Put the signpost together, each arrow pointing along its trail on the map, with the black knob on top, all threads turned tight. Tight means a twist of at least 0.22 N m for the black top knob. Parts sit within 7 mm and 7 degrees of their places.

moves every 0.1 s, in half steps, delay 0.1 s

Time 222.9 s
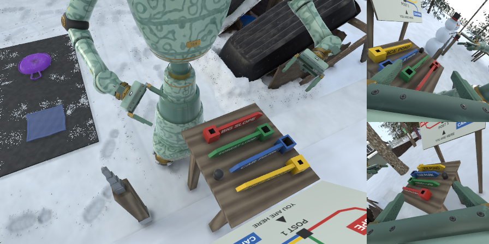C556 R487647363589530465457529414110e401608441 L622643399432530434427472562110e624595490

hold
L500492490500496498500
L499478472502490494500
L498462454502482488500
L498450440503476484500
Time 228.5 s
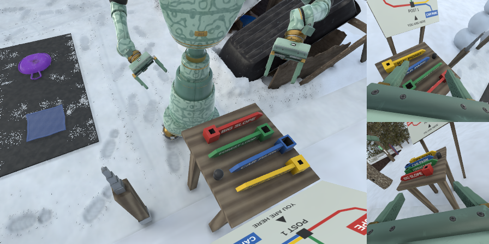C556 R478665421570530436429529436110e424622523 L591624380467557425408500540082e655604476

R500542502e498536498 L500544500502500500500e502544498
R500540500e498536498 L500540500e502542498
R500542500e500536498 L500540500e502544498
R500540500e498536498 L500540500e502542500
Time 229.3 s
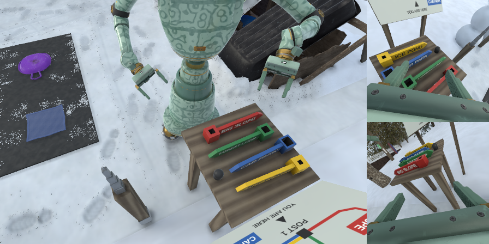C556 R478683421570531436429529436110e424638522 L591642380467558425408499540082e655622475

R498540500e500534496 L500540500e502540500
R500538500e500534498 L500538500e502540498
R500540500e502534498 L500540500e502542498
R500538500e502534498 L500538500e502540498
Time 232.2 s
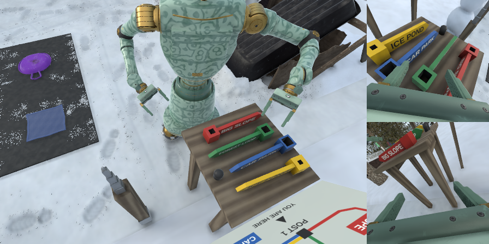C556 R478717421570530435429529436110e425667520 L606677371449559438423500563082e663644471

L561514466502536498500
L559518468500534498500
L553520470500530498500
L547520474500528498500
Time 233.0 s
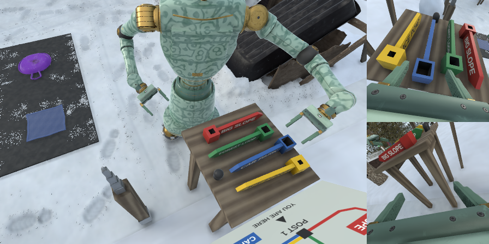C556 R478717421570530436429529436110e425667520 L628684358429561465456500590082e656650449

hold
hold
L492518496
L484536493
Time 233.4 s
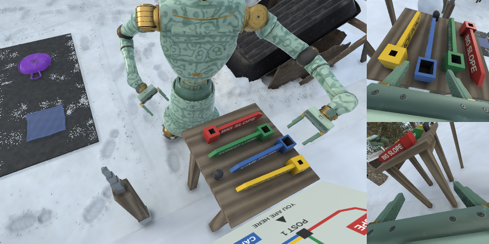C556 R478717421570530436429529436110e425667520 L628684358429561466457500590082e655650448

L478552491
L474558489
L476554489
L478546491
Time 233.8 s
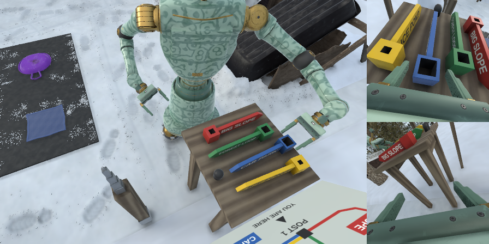C556 R478717421570530436429529436110e425667520 L624695356429561466457500590082e652655446

L484534495
L490520498
L496508500
L500502500
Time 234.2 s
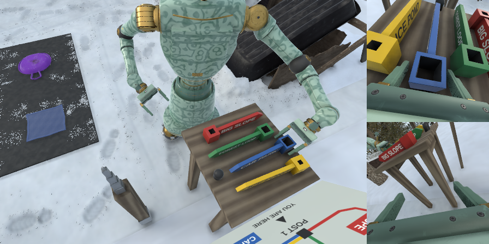C556 R478717421570530436429529436110e425667520 L620702355429561466457500590082e649658444

hold
L500498500500498500462
hold
hold
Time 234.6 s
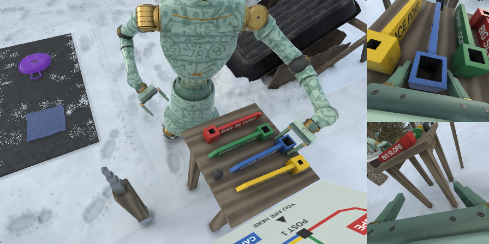C556 R478717421570530436429529436110e425667520 L620703355429561465456500590059e649659444

hold
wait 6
L500466500
L500432500
L500406502
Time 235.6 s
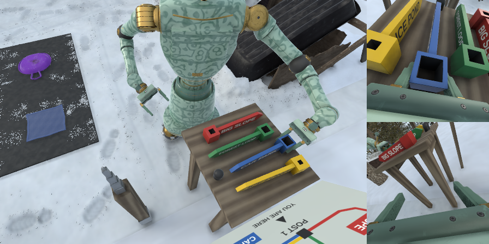C556 R478717421570530436429529436110e425667520 L620700355429562465456500590056e650658445

L498402504
L498418502
L500440500
L500468500
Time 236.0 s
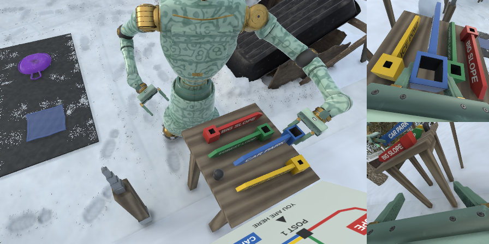C556 R478717421570530436429529436110e425667520 L620683355430562465456500590056e654650446

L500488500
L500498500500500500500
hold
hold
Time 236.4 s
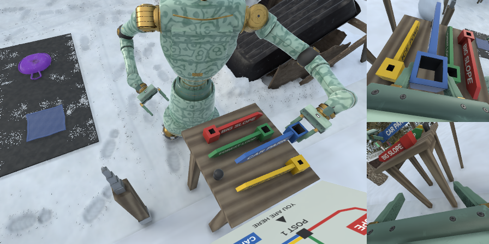C556 R478717421570530436429529436110e425667520 L620677355429562465456500590056e655649446

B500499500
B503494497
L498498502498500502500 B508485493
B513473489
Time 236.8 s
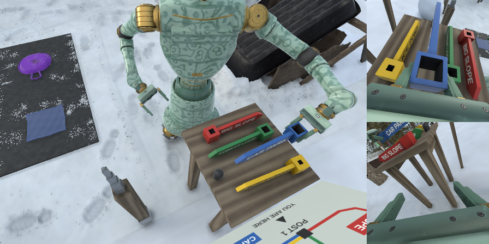C556 R477716421570530435429528436110e424667519 L619678354429562466456500590056e654649445

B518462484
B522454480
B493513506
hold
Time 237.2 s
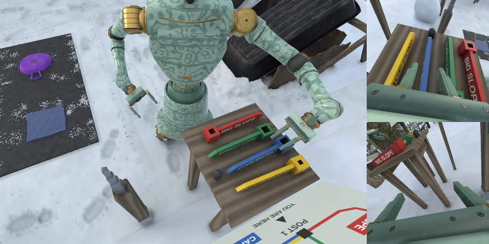C556 R458717416567530432426529439110e410667517 L597677343427561469460500592044e636649432

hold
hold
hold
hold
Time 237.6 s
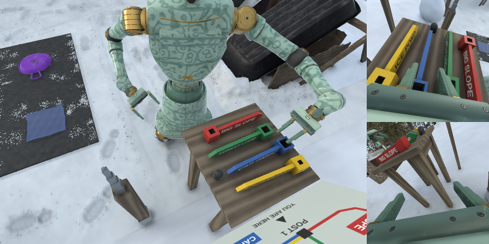C556 R466716418571530436429528435110e412667514 L609676353430561464455501589044e643649443

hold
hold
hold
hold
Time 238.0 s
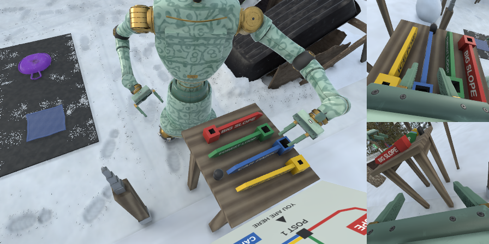C556 R470717419569530434427529438110e419667518 L610677349428561467458500591044e647649439

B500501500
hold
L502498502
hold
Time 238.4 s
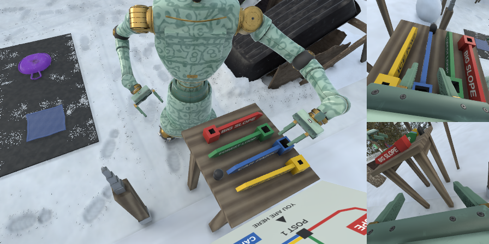C556 R470717419568530434427529438110e419667519 L610677349428561467458500591044e647649439

hold
L510514506500500500538
L522530509
L527544513500498500500
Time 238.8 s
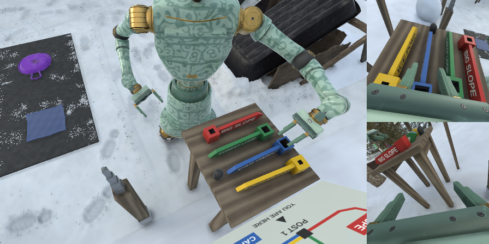C556 R470717419569530434427529438110e419667518 L610677349428561467458500591045e647649439

L527556513
L520564511
L510564506
L504558502
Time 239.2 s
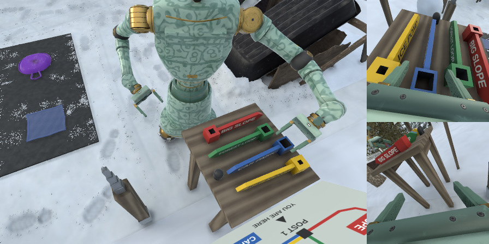C556 R470717419569530434427529438110e419667518 L616688352429561466457500591082e647652442

L500546500
L500534500
L500522500
L500510502
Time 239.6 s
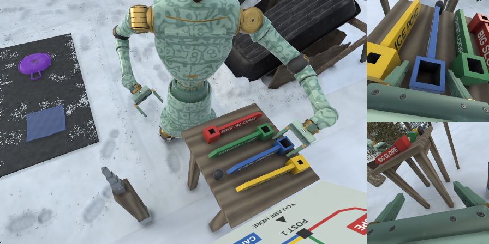C556 R470717419569530434427529438110e419667518 L617701352429561466458500591082e645656441

hold
hold
L500498500500500500462
hold
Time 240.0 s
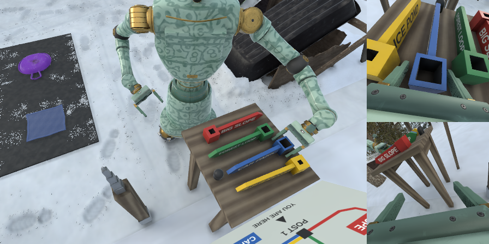C556 R470717419569530434427529438110e419667518 L617702352429562466457500591082e644656441

hold
hold
hold
hold
L500468500
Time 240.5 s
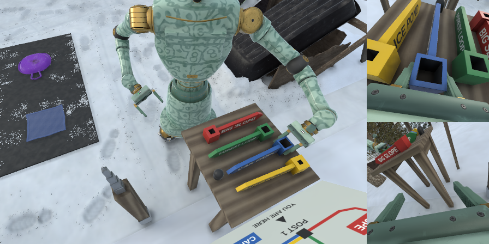C556 R470717419569530434427529438110e419667518 L617702352429562466457500590056e644656441

L500434502
L500408502
L500400502
L500416502
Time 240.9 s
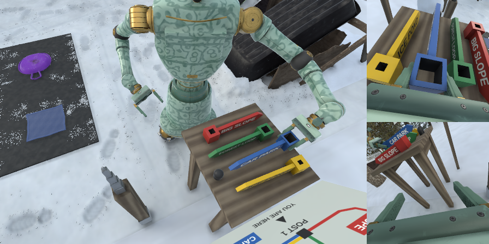C556 R470717419569530434427529438110e419667518 L617688352429562466457500590056e647651442

L498438500
L498468500
L500488500
hold
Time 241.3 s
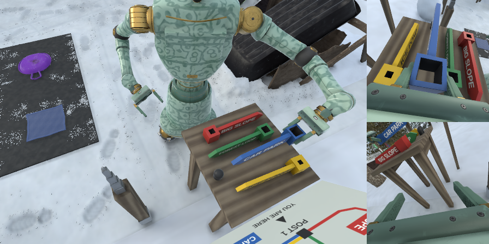C556 R470717419569530434427529438110e419667518 L617677352429562467457500591056e650646442

hold
B501499499
B503494497
B508483493
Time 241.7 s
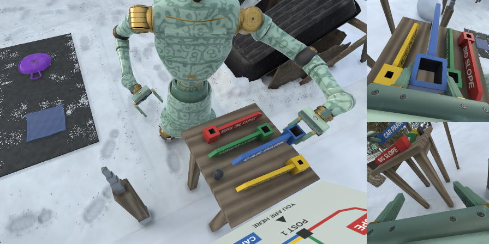C556 R469717419568530434427529438110e419667518 L616677352429562467458500591056e650646442

B513471489
B518460484
B522452480
B524447478
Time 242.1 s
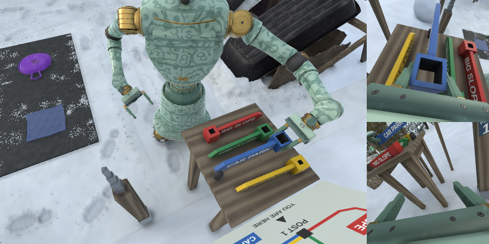C556 R452717415566530431425529441110e408667517 L597677342428562469461500592056e636646433

B525443477
B525444478
B524446479
B521453481
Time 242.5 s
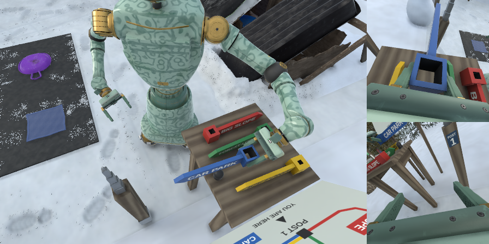C556 R422717409561530427421529446110e386667514 L561677327426562474468500595056e608646415

B518461484
B513471488
B507483493
hold
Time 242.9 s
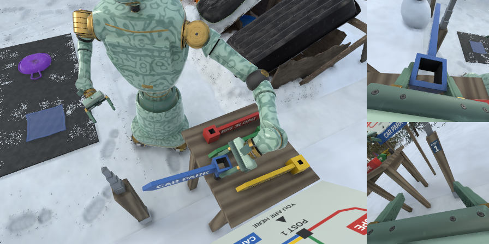C556 R403717406558530424419529449110e369667513 L538677318425562478472500596056e586646403

hold
hold
hold
hold
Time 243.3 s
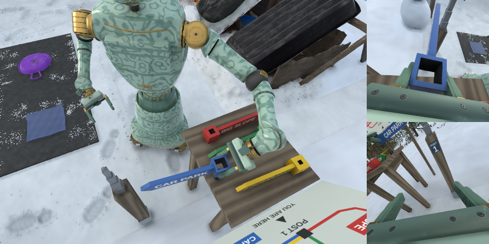C556 R403717407558530424419529450110e368667513 L538677318425562478472500596056e584646403

hold
hold
L486474493
L467448483500498502500
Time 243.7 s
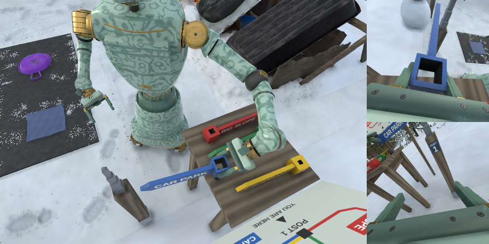C556 R403717407558530424419529450110e368667513 L538677318425562478472500596056e584646402

L451430478500496502500
L439422478498496502500
L429420483498496502500
L420424489498496502500
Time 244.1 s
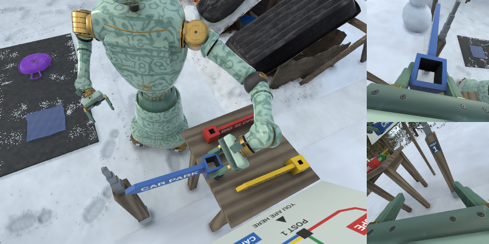C556 R403717407558530424419529450110e368667513 L526662313425562476469500595056e581644397

L414432497500496502500
L410438506500496502500
L406446512498496502500
L403454518498496502500
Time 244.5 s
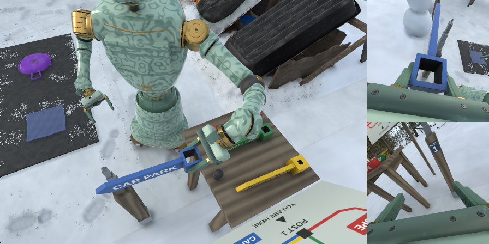C556 R403717407558530424419529450110e368667513 L507648313426562473466500594056e576642389

L401462526500496502500
L399470530500496502500e459508468
L399476534498496504500
L399480538498496504500
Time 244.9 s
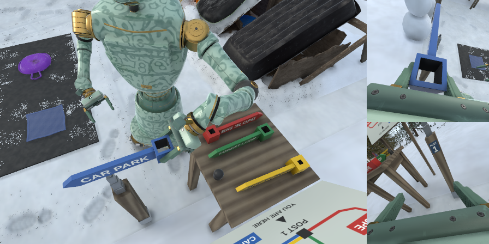C556 R402717407558530424419529450110e368667513 L485641318427562470462500593056e568642382

L402486542500496502500
L404490542
L413496539500498502500
L427496535
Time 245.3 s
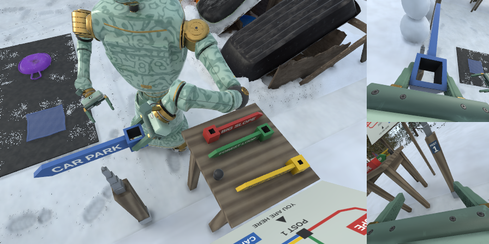C556 R402717407558530424419529450110e368667513 L467639326428562468459500591056e558643376

L447498528498498502500
L463498519
L480498511500500502500
L494498504
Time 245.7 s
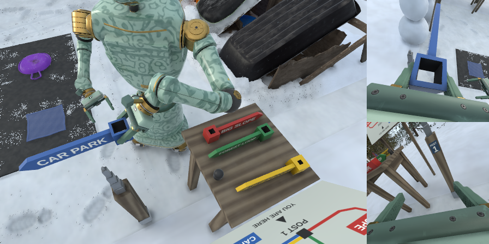C556 R402717407558530424419529450110e368667513 L453638332428561467458500591056e551643372

hold
hold
L487498476
L472498453
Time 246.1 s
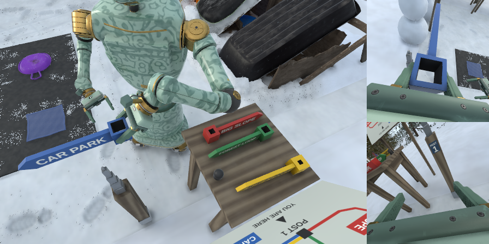C556 R403717407558530424419529450110e368667513 L453638331428561467458500591056e550643372

L463498435e449494480
L461496429e443492480
L465496435e447490484
L470496447
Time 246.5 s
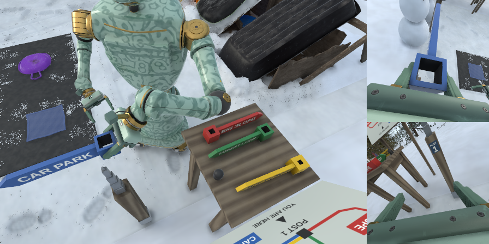C556 R402717407558530424419529450110e368667513 L446639319428561468458499591056e540641368

L476502459
L483508467
L487516476498500502500
L493526484
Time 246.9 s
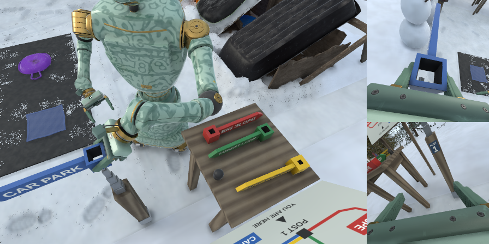C556 R402717407558530424419529450110e368667513 L441640309428561467458500591056e532639366

L498540494
L500552500498500502500
L500566500
L500576500
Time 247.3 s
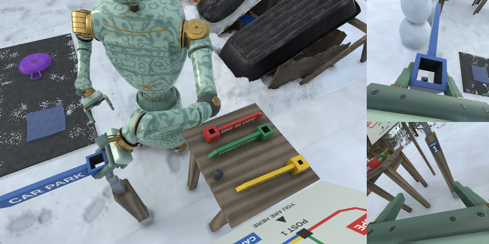C556 R402717407558530424419529450110e368667513 L439650307428560467458500591056e531644367

L500584500
L500586500
L500588502
L500586502
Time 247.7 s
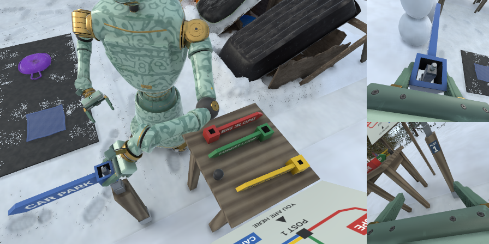C556 R402717407558530424419529450110e368667513 L439669307428560467458500591056e532654371

L502582500e491542522
L502574500e489538520
L500560502
L500544502
